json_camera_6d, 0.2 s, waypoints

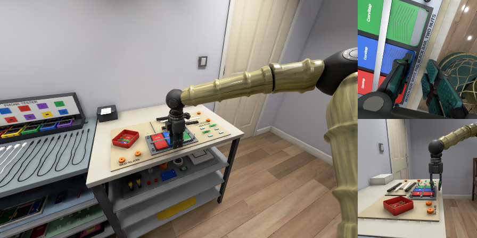R -13 118 659, -1 86 52, 40 48 -78, 29. Camera 475, 0 -87 -50
{"arm": {"position": [-0.013, 0.118, 0.659], "rotation": [0.914, -0.201, 0.351, 0.404, 0.478, -0.780], "gripper": 0.029}}

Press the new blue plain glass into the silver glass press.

{"arm": {"position": [-0.013, 0.119, 0.659], "rotation": [0.915, -0.205, 0.347, 0.404, 0.451, -0.796], "gripper": 0.029}}
